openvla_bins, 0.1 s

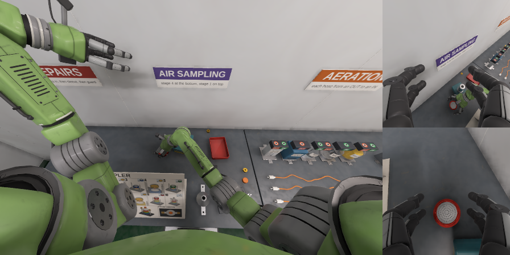R -196 121 802, -60 32 73, 25 -79 55, 86, tips 18 -51 147, 18 51 147, -18 51 146, -18 -51 147. L -235 -227 406, 56 -16 81, 73 56 -39, 85, tips 18 50 147, 18 -50 147, -18 -50 147, -18 50 147. Base. Camera 797, 0 -57 -82

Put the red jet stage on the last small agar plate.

128 130 130 128 128 128 175 128 128 128 128 128 128 128 128 128 128 128 128 128 128 128 128 128 128 172 128 128 128 128 128 128 128 128 128 128 128 128 128 128 128
